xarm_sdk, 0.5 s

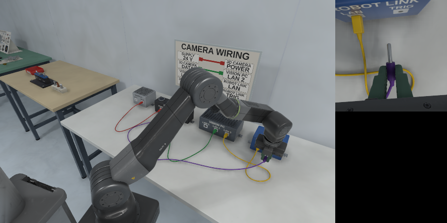R 485 -525 66, 20 -5 -98, -28 -96 0, 12. Base. Camera -242 -333 727, 78 30 -54, 35 -94 -2
arm.set_servo_cartesian([485.1, -525.2, 65.8, -179.8, -11.9, -16.5])
arm.set_gripper_position(96)
base.move(0.0, 0.0, 0.0)

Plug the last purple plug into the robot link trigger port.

arm.set_servo_cartesian([510.6, -557.3, 50.9, -180.0, -12.1, -15.9])
arm.set_gripper_position(0)
base.move(0.1, 0.3, 0.0)
